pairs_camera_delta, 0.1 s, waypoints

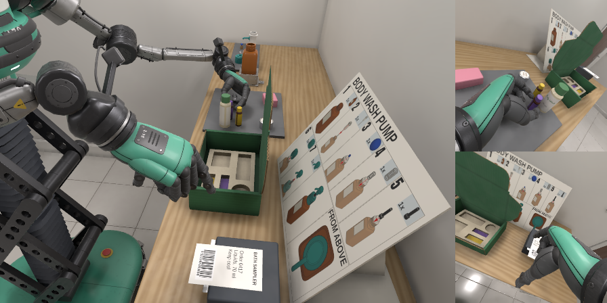R -84 52 513, -2 65 76, 99 9 -5, 72, tips 15 -12 123, 15 105 124, 6 44 75, -10 40 66, -21 39 60. L 11 -146 1025, -31 87 -38, -94 -22 25, 14, tips 15 -26 124, 16 -66 125, 7 -44 74, -10 -40 65, -22 -39 59. Base. Camera 535, 4 -81 -59

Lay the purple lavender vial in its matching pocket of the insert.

R: position x=+0 y=+0 z=+0 rotation rx=-0.1 ry=-0.2 rz=-0.1 grip=-1 thumb thumb_x=+0 thumb_y=+0 thumb_z=+0 index index_x=+0 index_y=+0 index_z=+1 middle middle_x=+0 middle_y=+0 middle_z=+1 ring ring_x=+0 ring_y=+0 ring_z=+0 little little_x=+0 little_y=+0 little_z=+0 | L: position x=-1 y=+5 z=+1 rotation rx=+0.5 ry=+0.1 rz=-0.2 grip=+3 thumb thumb_x=+0 thumb_y=+2 thumb_z=+0 index index_x=-1 index_y=-4 index_z=+1 middle middle_x=+0 middle_y=+0 middle_z=+1 ring ring_x=+0 ring_y=+0 ring_z=+1 little little_x=+0 little_y=+0 little_z=-1 | base forward=+0 left=+0 turn_left=+0.0
